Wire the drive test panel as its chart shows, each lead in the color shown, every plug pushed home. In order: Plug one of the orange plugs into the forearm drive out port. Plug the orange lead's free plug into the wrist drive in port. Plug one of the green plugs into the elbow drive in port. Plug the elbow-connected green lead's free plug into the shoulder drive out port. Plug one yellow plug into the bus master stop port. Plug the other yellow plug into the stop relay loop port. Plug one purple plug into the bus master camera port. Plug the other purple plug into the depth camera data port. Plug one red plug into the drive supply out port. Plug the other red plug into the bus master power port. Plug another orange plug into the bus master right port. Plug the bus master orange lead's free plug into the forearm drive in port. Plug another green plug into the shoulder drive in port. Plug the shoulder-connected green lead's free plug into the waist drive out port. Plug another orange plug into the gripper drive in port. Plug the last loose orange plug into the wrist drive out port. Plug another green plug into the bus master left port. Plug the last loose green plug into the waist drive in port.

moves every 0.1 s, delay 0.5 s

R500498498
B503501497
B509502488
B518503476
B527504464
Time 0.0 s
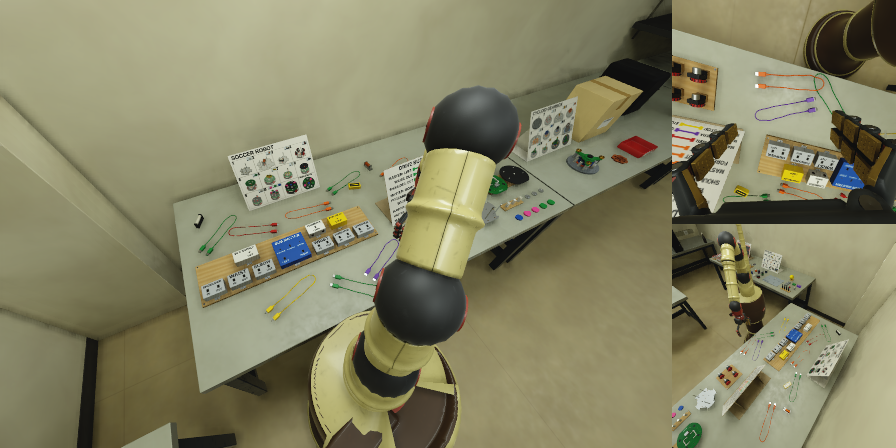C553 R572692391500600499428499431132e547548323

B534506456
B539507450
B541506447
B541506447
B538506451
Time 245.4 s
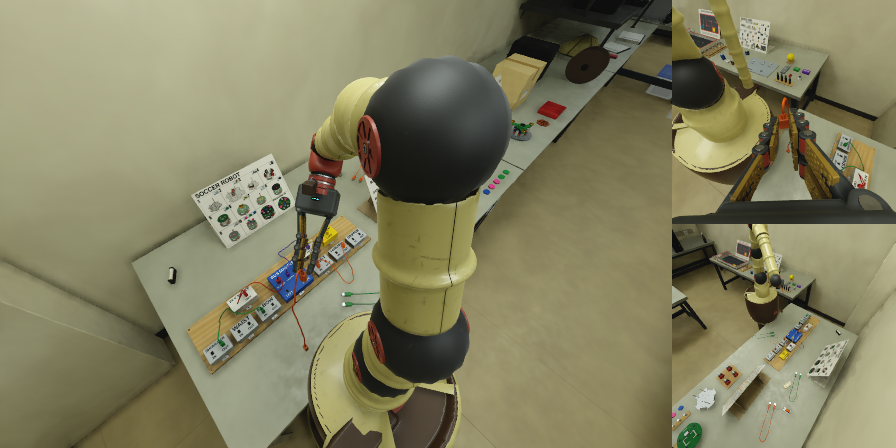C553 R483631317478559422404501528014e523528291

R492541493501502500500e487509527
R496541505e485513535
R501539517e485517543
R504538535501502500500e487522552
R505536548501503500500e490526557
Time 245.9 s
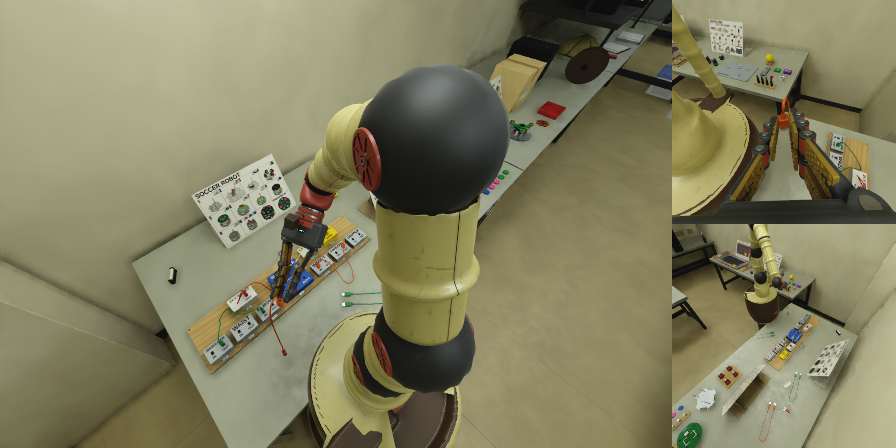C553 R472649307467558425409501541014e521530294

R505537554501504500500e493528558
R505538554501506500500
R504541551502508500500
R503543547502509500500
R501546544502510499500
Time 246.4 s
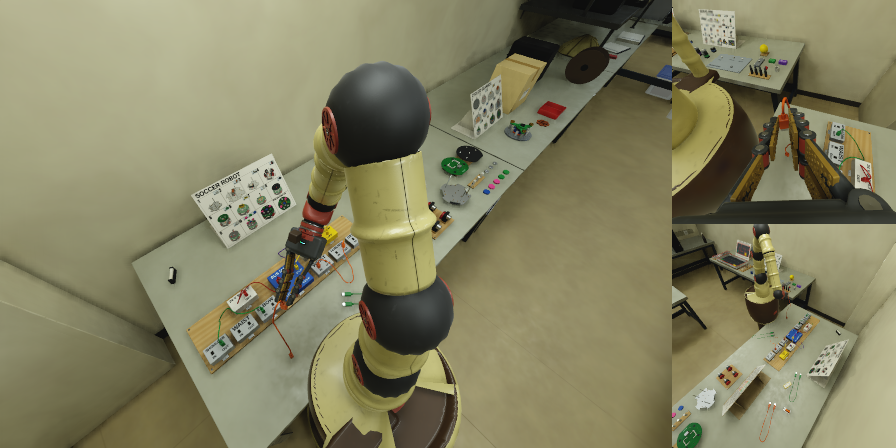C553 R472669323464558427410501544014e514539318

R500548543501511499500
R500550541501511500500
R500552540502511500500
R500553537502511500500
R500551532502510499500
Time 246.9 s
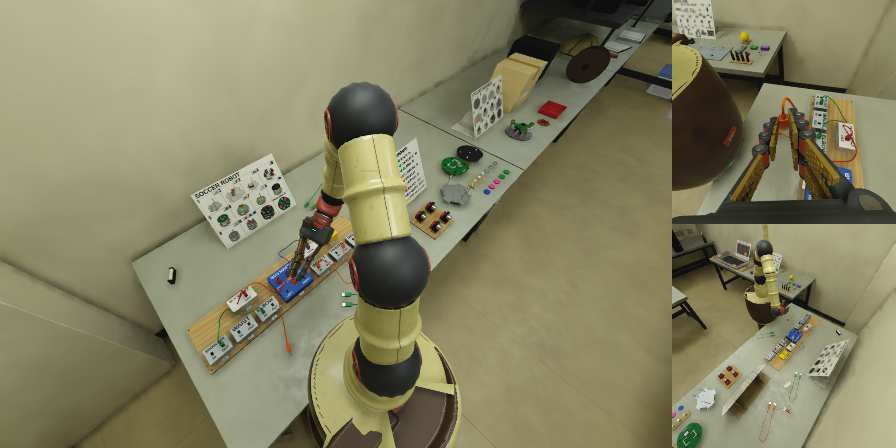C553 R473690346455558432417501555014e514558344

R500532518501507500500
R499511506
R499499499502501499500
hold
R500498499
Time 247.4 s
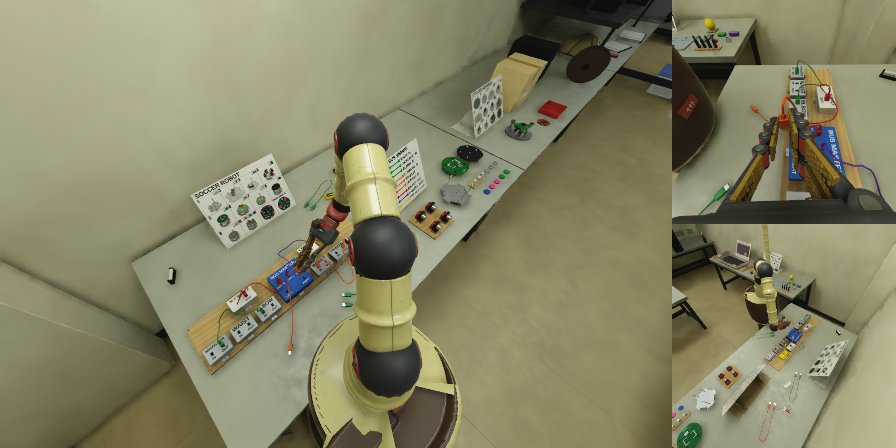C553 R473718366444558441428501569014e517582363

hold
hold
R501499500
hold
R500498499
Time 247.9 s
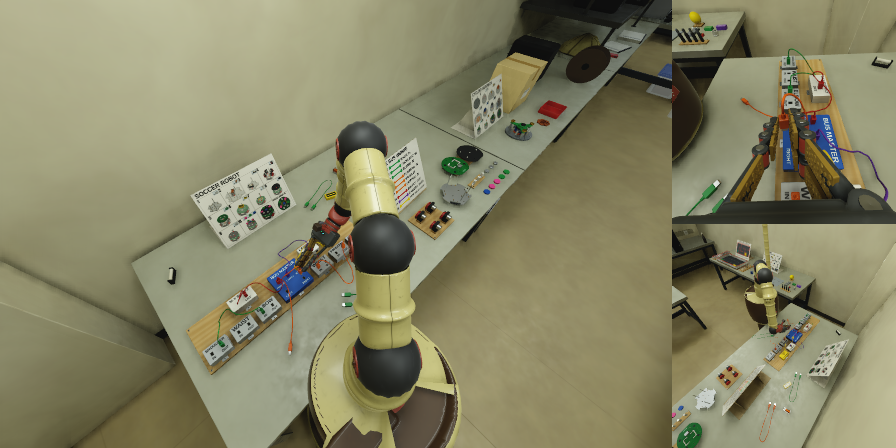C553 R473721368443559443430501571014e518584365

hold
hold
hold
R500519507500503500500
R501538515500507500500
R501543514500508501500
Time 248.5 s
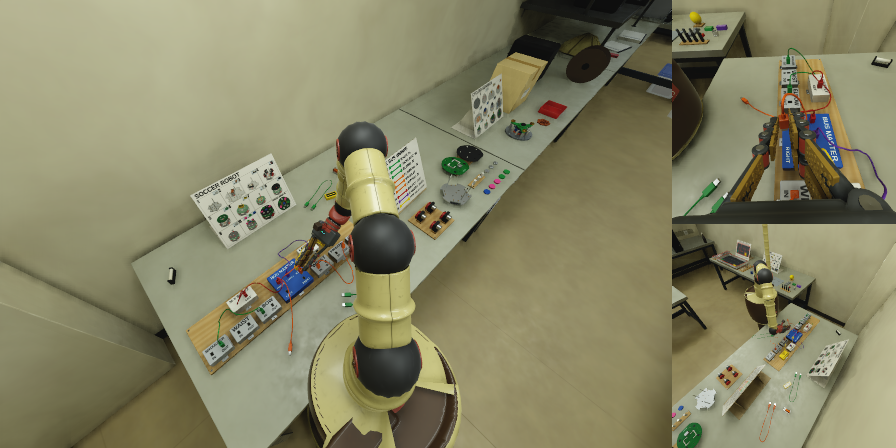C553 R473721369443559443430501571014e518585365

R501534510501507500500
R501524504
R500515500
R500507500
hold
hold
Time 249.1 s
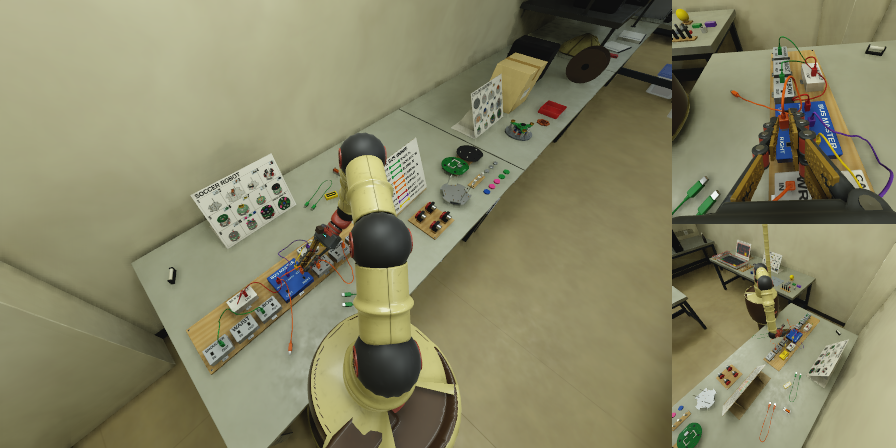C553 R473735374438558447435501576014e520599371

R500498498
hold
R500501499501501500500
R501503500
R502504500500501500500
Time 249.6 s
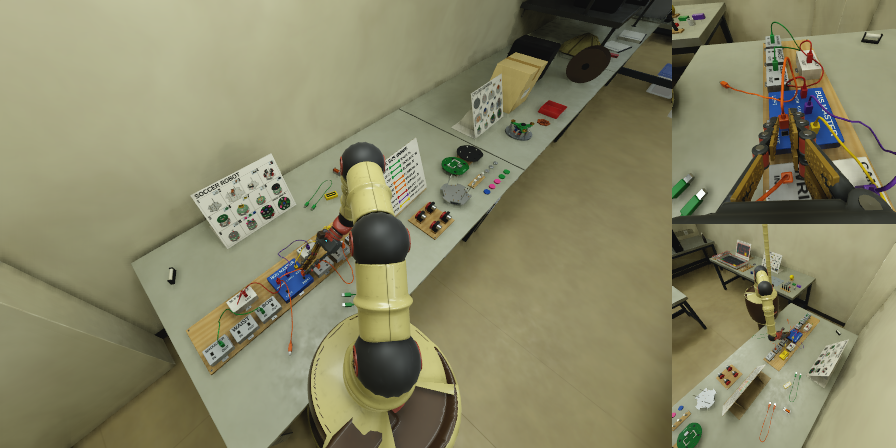C553 R473741375437559449437501578014e520603372

R501504499500501500500
R500504498
R499502498
R499501498
R499502498
R499502498
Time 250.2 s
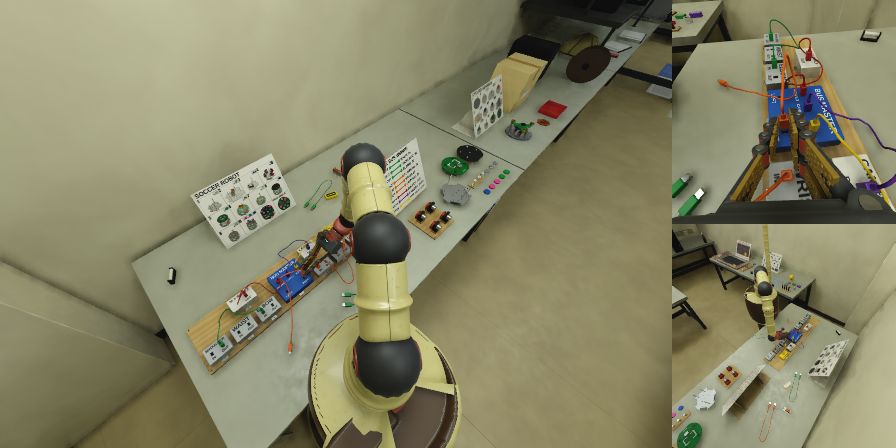C553 R474743375437559450438500579014e521604373

R499501498
R500501498
R500502499
R500503499
R500504499
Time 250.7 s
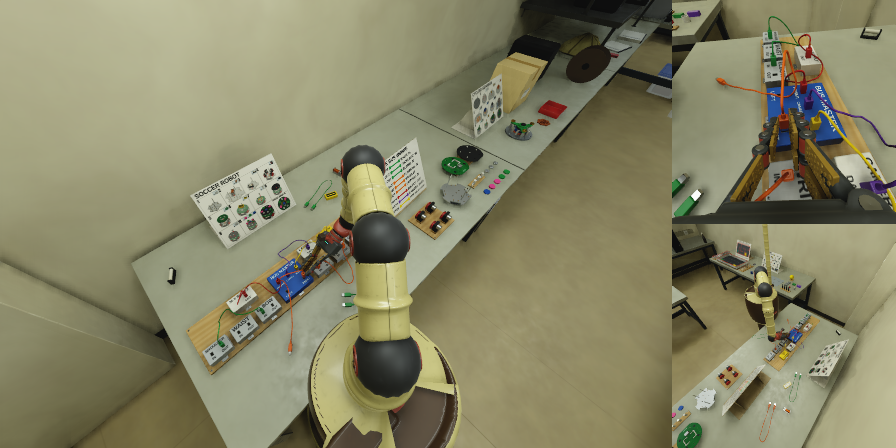C553 R473745375436559450438500579014e520606373

R500505499501501499500
R500505498502501498500
R500504498502500498500
R499506498502500498500
R499507498
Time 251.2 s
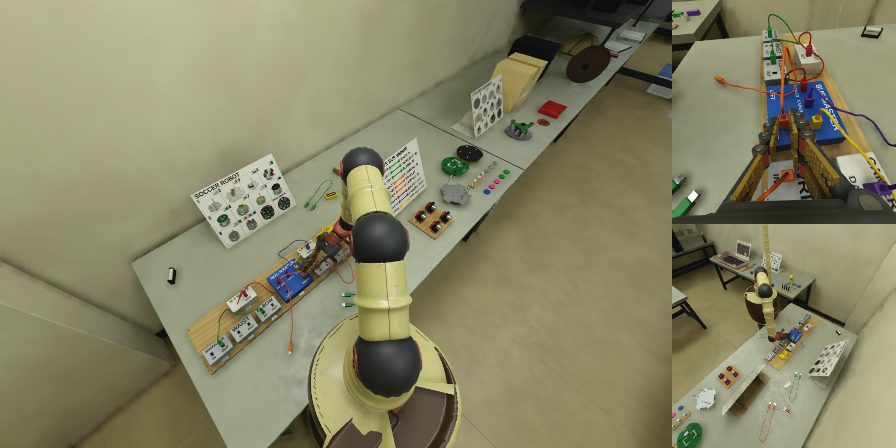C553 R473747375436558450438500579014e520608374

R499508498502500498500
R499506498
hold
hold
R499502497
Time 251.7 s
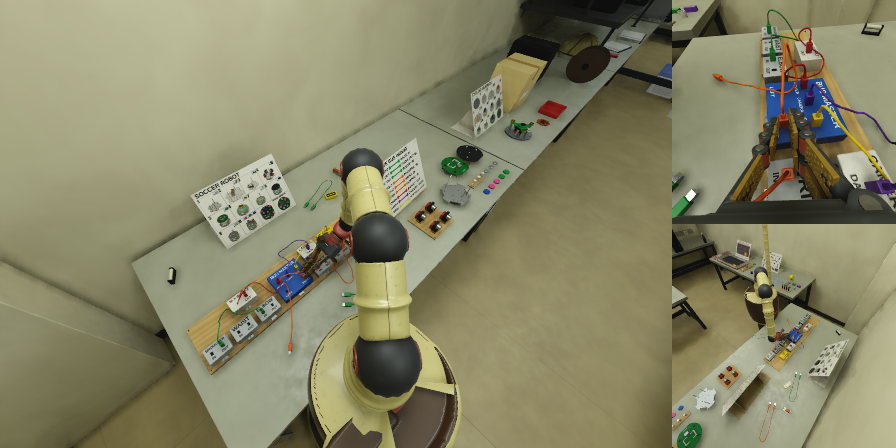C553 R473749376437560451439500579014e520609375

R499499497501500498516
R499498497
hold
hold
hold
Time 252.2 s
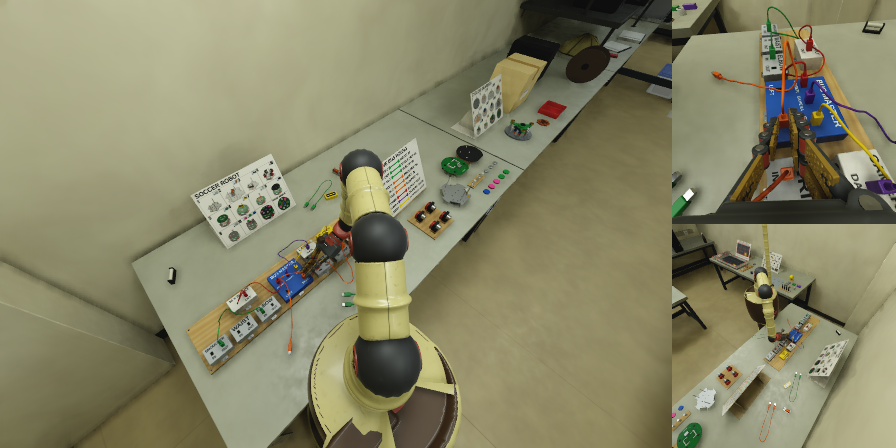C553 R472749376437560451439500579014e519609375

hold
hold
hold
hold
hold
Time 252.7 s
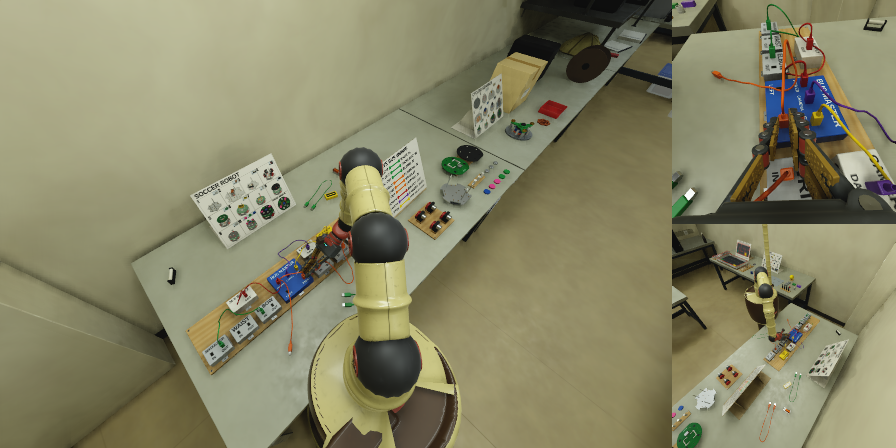C553 R473749375438562452439500579015e519607373

R501497500
R507489504
R514480509501500500500
R519470513504497501500
R519463511507492503500
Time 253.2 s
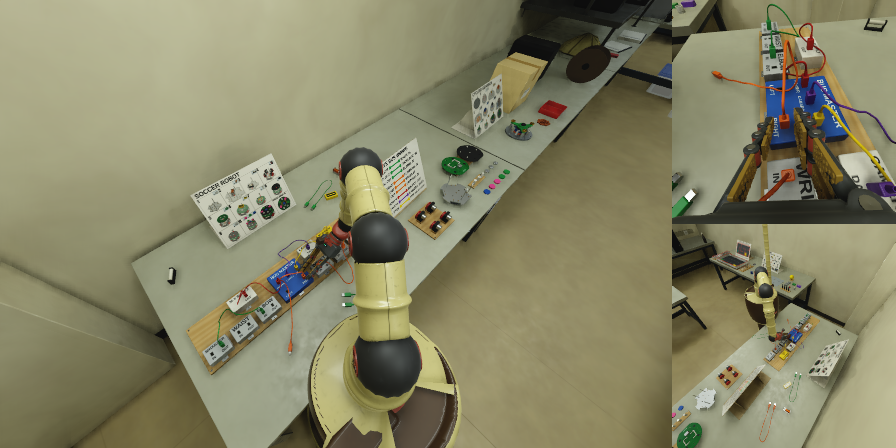C553 R473749375438562452439500579031e519607373

R516460506511486506500
R510460500514481507500
R503463493515479508500
R497467488516478509500
R494474482515477510500
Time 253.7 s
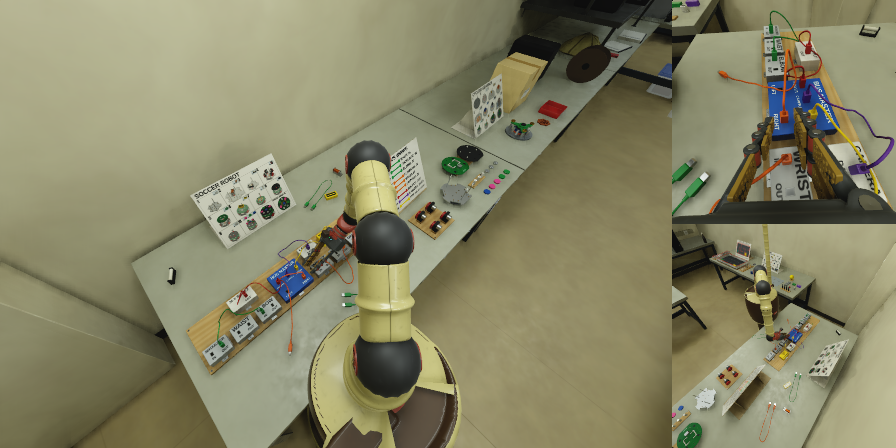C553 R480738380439563452435494576031e524598371

R493478478515477510500
R492484475514477509500
R492487475514477509500
R491491475513477510500
R491492475512477510500
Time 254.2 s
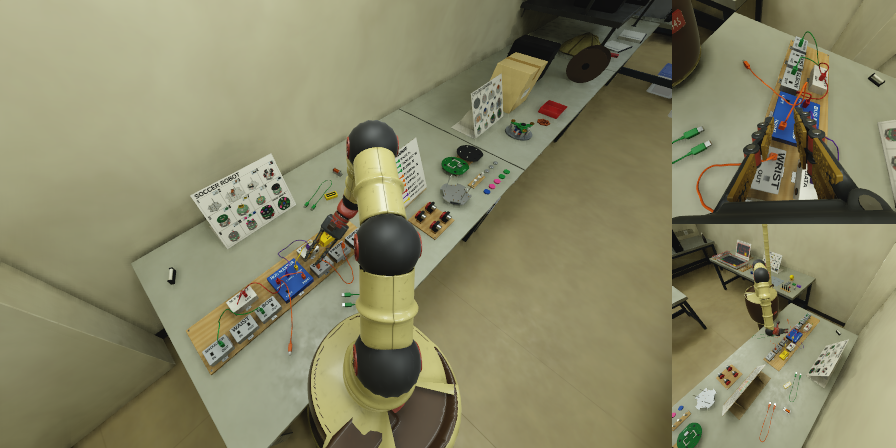C553 R481721377447568450416466543031e522581362

R492494475511476510500
R492495475511476510500
R492496476511476511500
R492497476511476511500
R492498476510476511500
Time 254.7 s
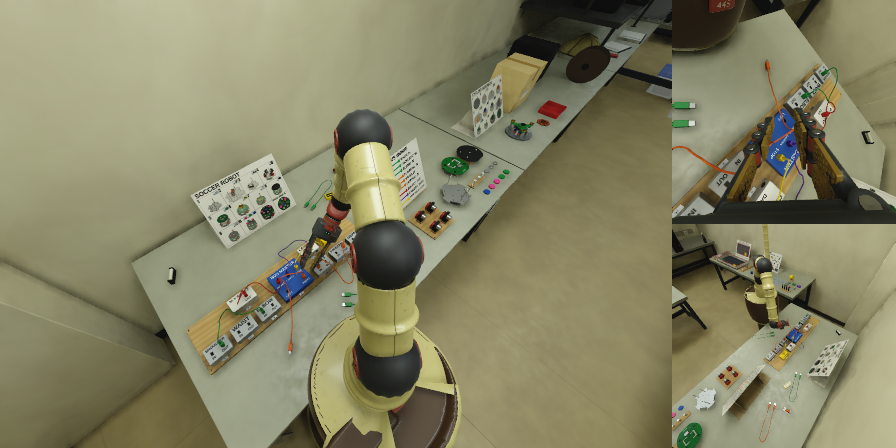C553 R477715364456572447416445495031e516571354

R492498476509475510500
R492498476508475510500
R492498477508475511500
R492499477508475511500
R492500477507475511500
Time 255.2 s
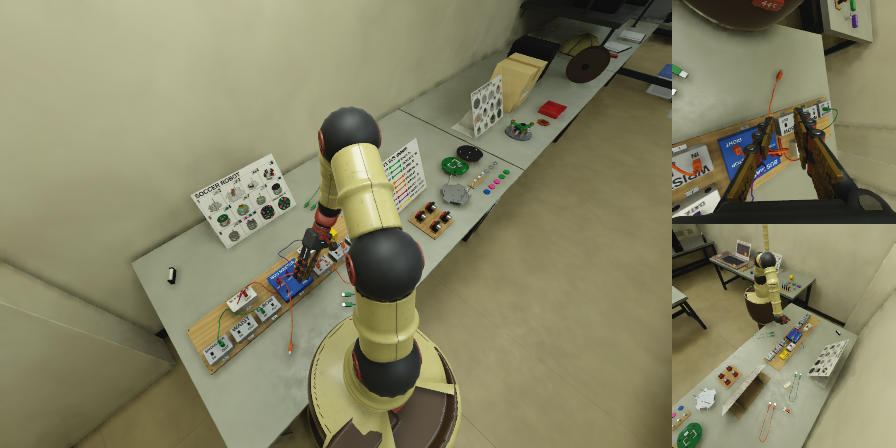C553 R473714351466576444444436447031e509567347

R492501477506475511500
R493502477506475511500
R493503476505475511500
R493504476504475512500
R493506477503474512500
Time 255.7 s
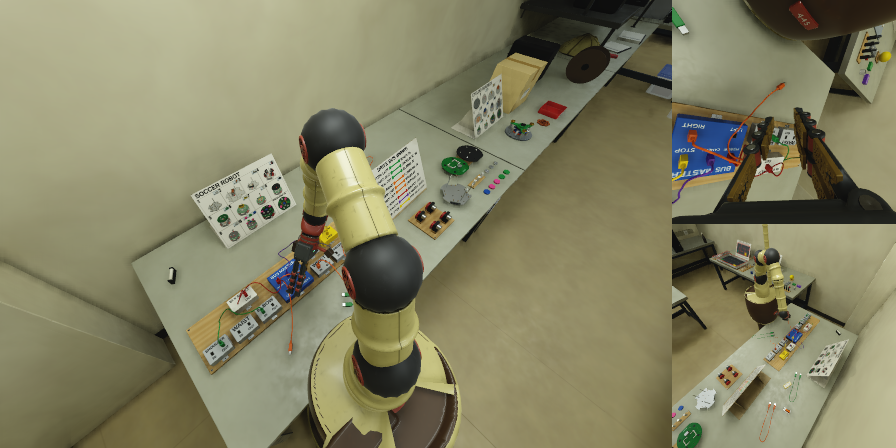C553 R469714341477578442483438423031e501565341

R493508478503474511500
R493511479503474511500
R493514479502475511500
R494517481501475512500
R496521483501474512500
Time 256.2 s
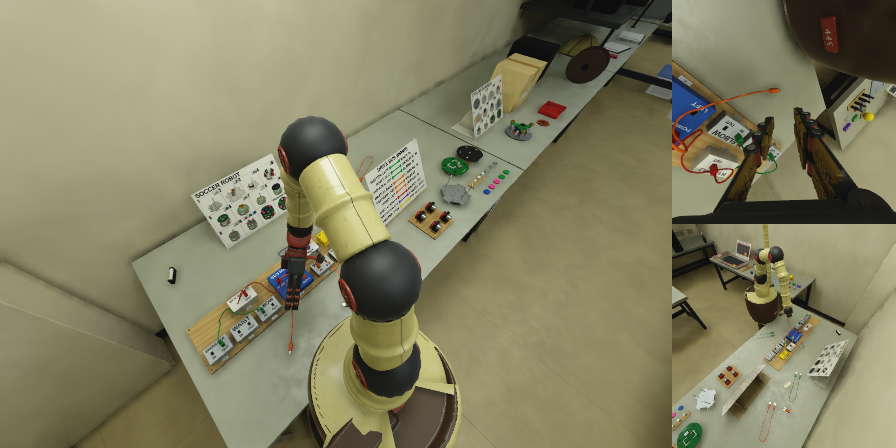C553 R465717329488579440532446422031e494565335

R497524488500474511500
R498527490500475511500
R498530492499475511500
R499532492499475511500
R499532493498477510500
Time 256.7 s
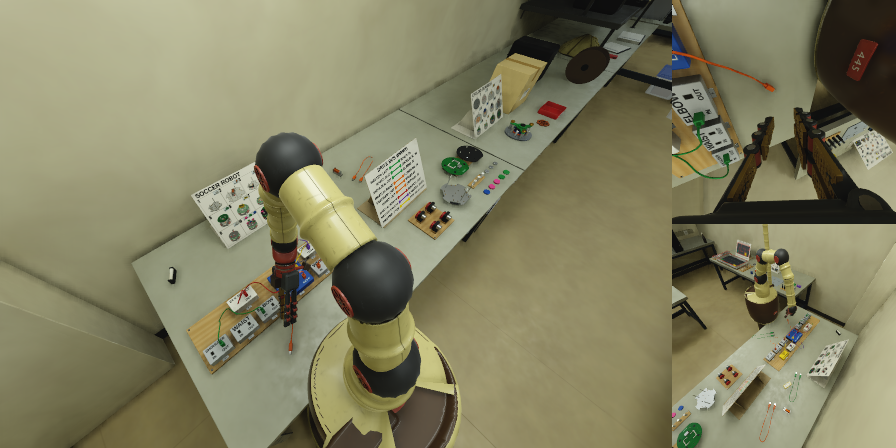C553 R462726319500580440574460446031e483572333

R499531494498480509500
R501530495499486507500
R501528497500491505500
R501522499
R501515499
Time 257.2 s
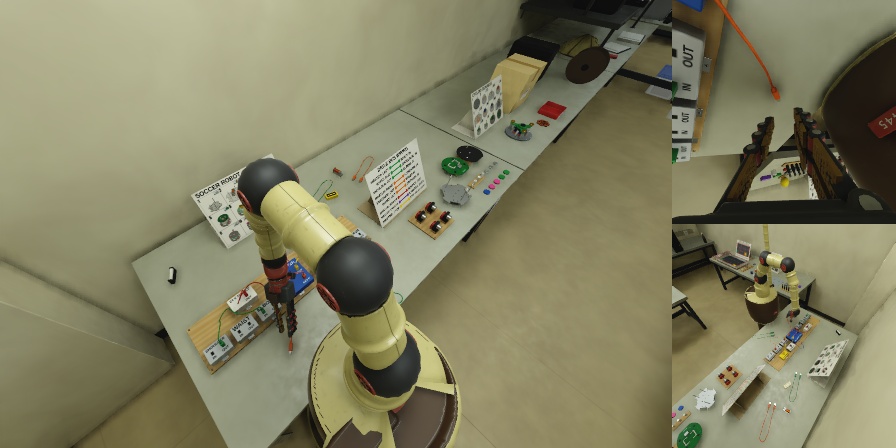C553 R460742314512579440596475487031e472587334

R501507500
hold
hold
R501498500500500500500
hold
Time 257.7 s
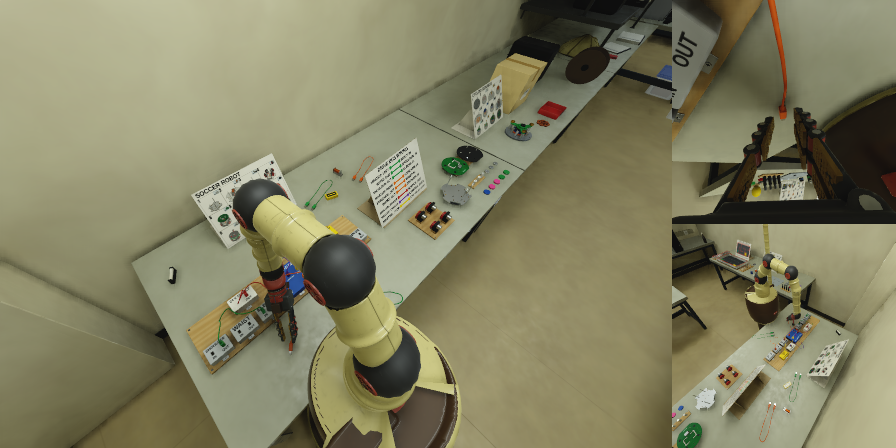C553 R460756313516579441598482503031e467599336

R501499500
R502500498
R502502497501500500500
R502503496
R502503496501501501500
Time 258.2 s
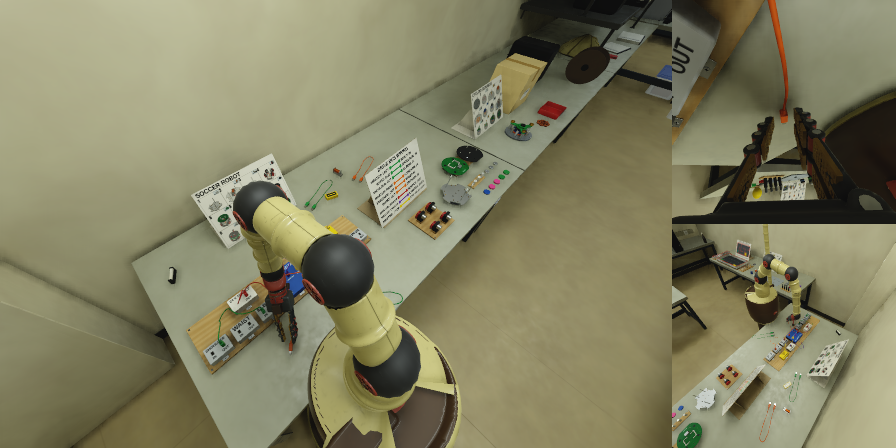C553 R460756313516579441598482502031e467600336

R502503497501501501500
R503503497
R503503496502500500500
R502503496
R502503496501501500500
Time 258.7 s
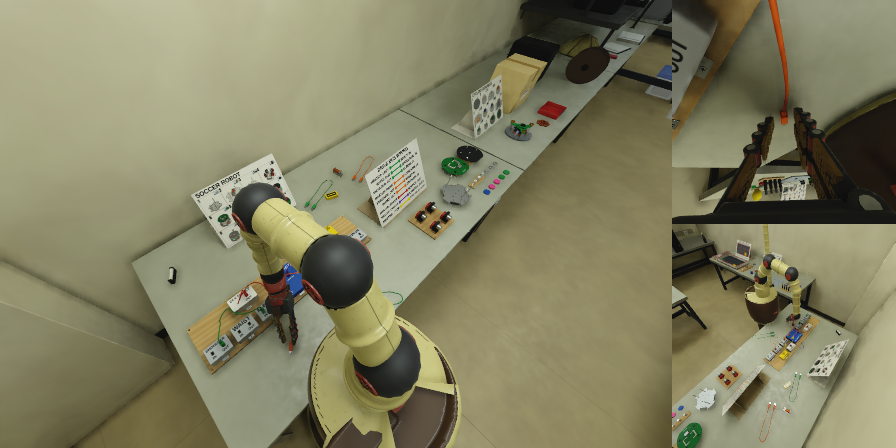C553 R461758311515580442598482501031e466600336

R502503496501501500500
R502503496
R501502496
R501502495
R502502495
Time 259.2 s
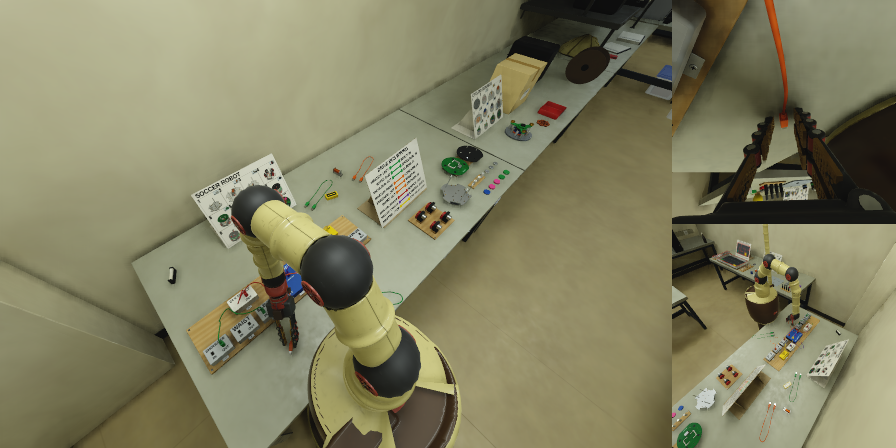C553 R461761310515581444598482501031e466601335

R502502495
R501499500
hold
R501499500
hold
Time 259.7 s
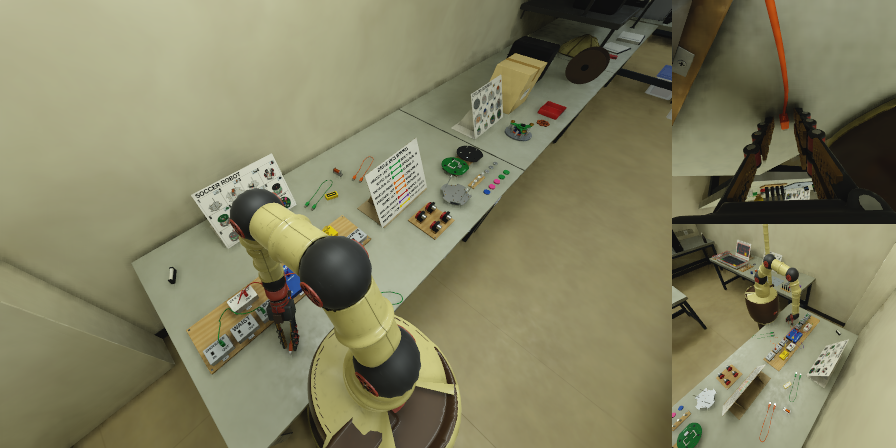C553 R461762308515582445598482500031e465603334

hold
hold
R502499500500500500469
R502498500
hold
hold
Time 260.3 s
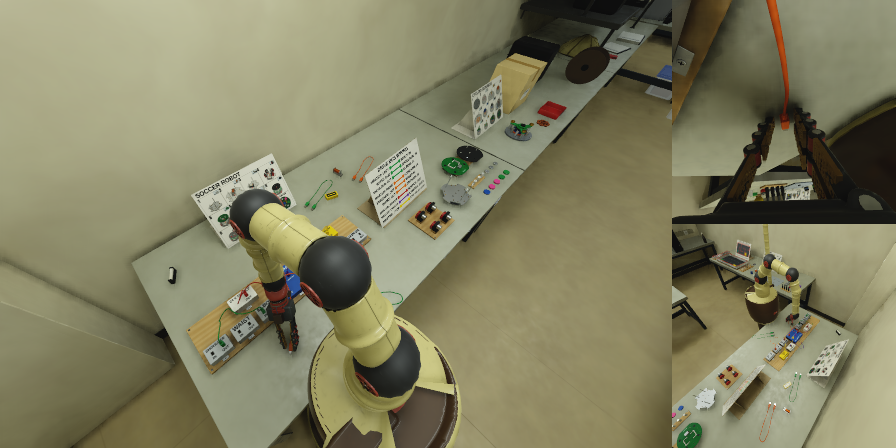C553 R461762308515582445598482500031e465603334

R501498500500500501500
hold
hold
R501499500
hold
hold
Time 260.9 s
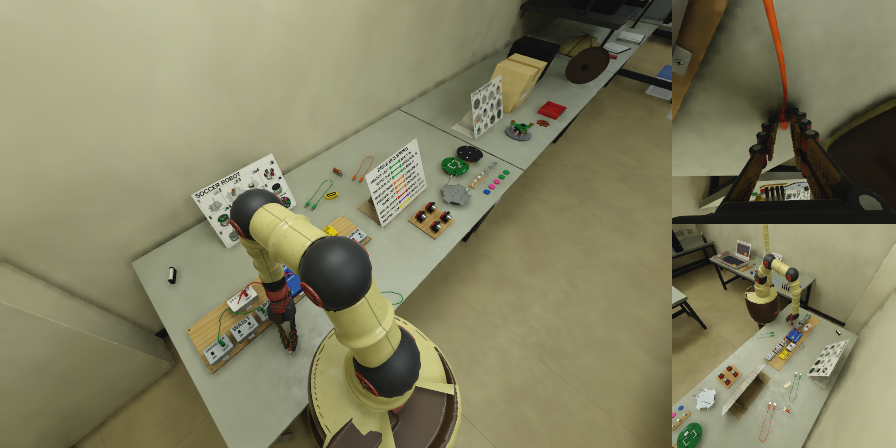C553 R461762308515582445598482500013e465602334

R501498500
R501494500
R501489500
R501483500
R502479500
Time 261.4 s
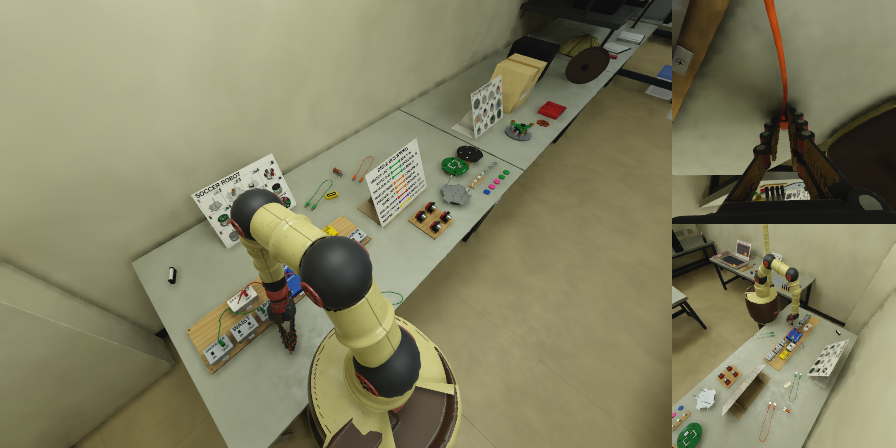C553 R461762308514582444598483500012e465602334

R502479500
R501483500
hold
hold
hold
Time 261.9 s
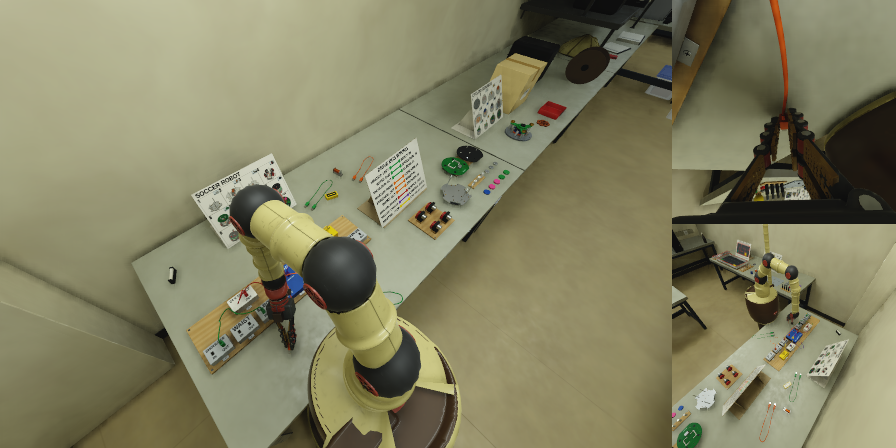C553 R461756308514582445599483500012e467597332

R501498500
hold
R501495500
R501485501501500500500
R502472502503499501500
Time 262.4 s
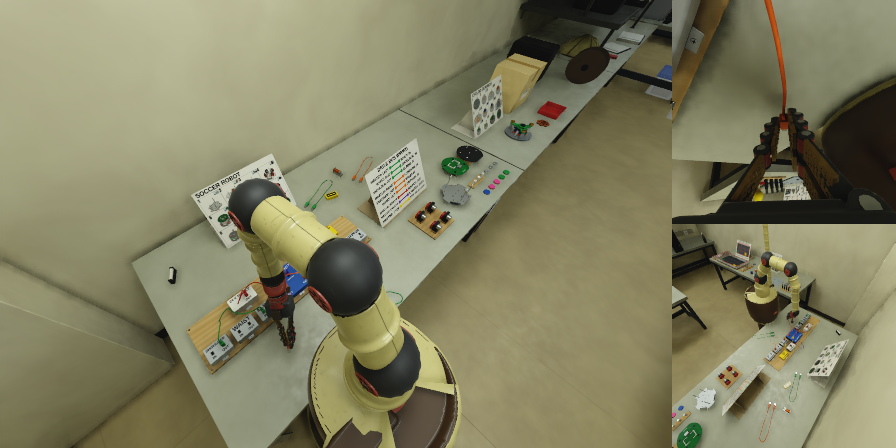C553 R461752308514582444598483500012e468593331

R504460505507497502500
R507452509510495503500
R509446516514493505500
R512446522516492505500
R517456533518491506500
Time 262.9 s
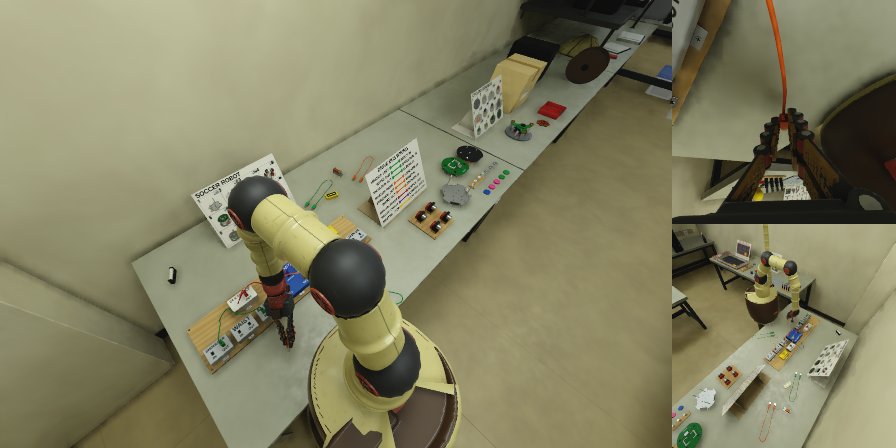C553 R462745308514584448599484500012e470587329

R522468542519491506500
R525480547520490507500
R525487550521490507500
R525493550521489507500
R525496549521489507500
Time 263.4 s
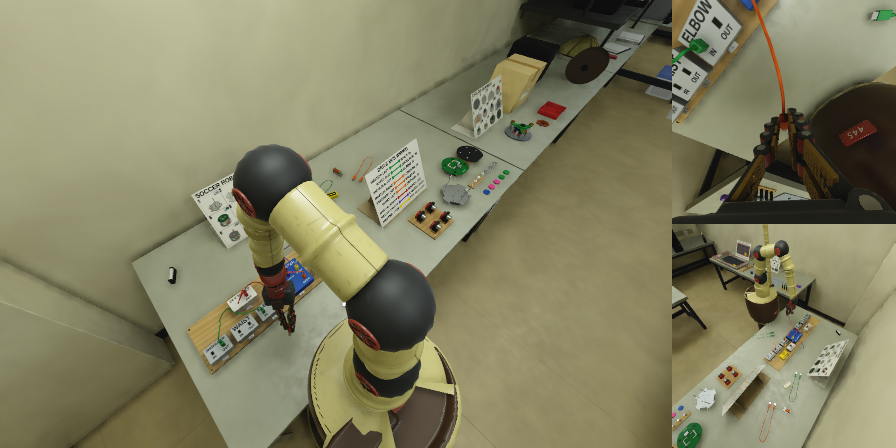C553 R466722319510595472599493508012e487558313

R526498548522489508500
R526498548522489509500
R526497548521488509500
R526496549520488509500
R527497551520489509500
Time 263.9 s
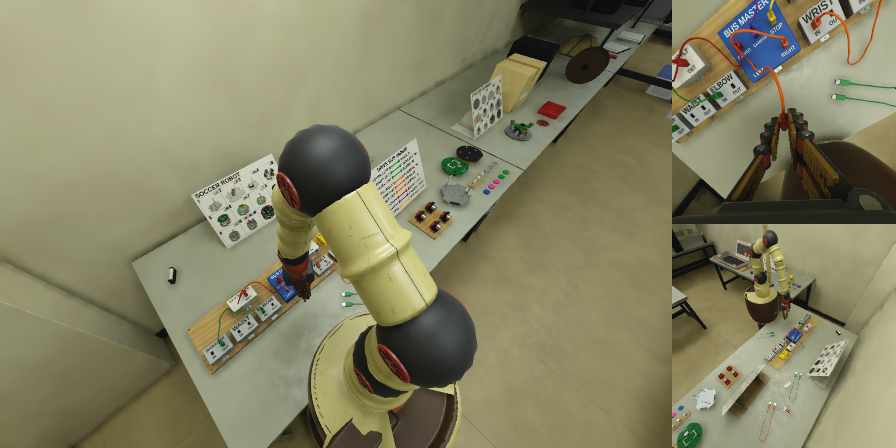C553 R478716344497600507597501526012e504550308

R528499552520489509500
R528500553519489509500
R529504552518490509500
R529512551517491509500
R527522547516491509500
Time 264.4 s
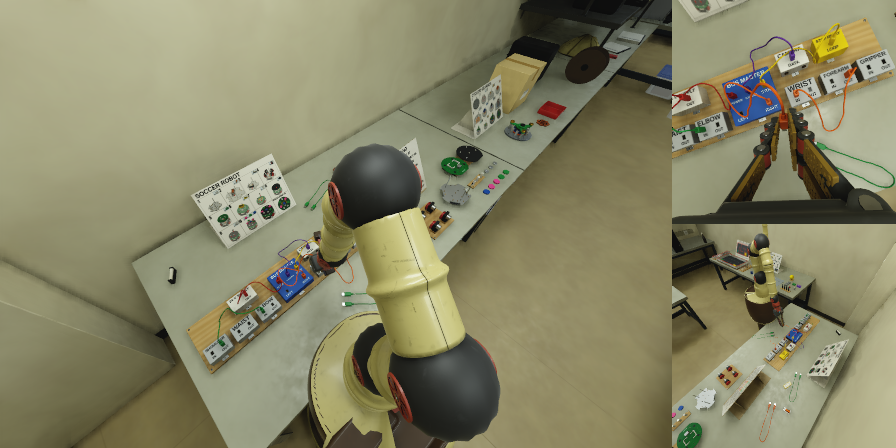C553 R490716370475589538588505547012e518557307

R520534534513492508500
R513542520510494507500
R506541509507497504500
R503534502
R501524499
